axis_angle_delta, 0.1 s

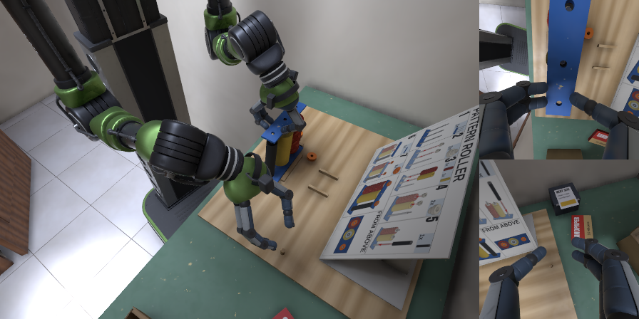R 617 -102 210, 71 0 -71, 0 -100 0, 38, tips 0 -28 145, 12 27 146, -12 27 147. L 424 104 189, -1 2 -100, 98 20 -1, 29, tips 0 23 128, 12 -23 131, -12 -23 131. Base. Camera 737 -282 687, -48 40 -78, 67 74 -4

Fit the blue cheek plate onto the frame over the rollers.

right position: 0.0 0.0 0.0; gripper: 3.8; index: 0.0 0.0 0.0; middle: 0.0 0.0 0.0
left position: 0.0 0.0 -0.4; gripper: 1.4; thumb: 0.0 -1.9 -1.1; index: 0.0 1.7 -1.0; middle: 0.0 1.5 -0.6
base: 0.0 0.0 0.0
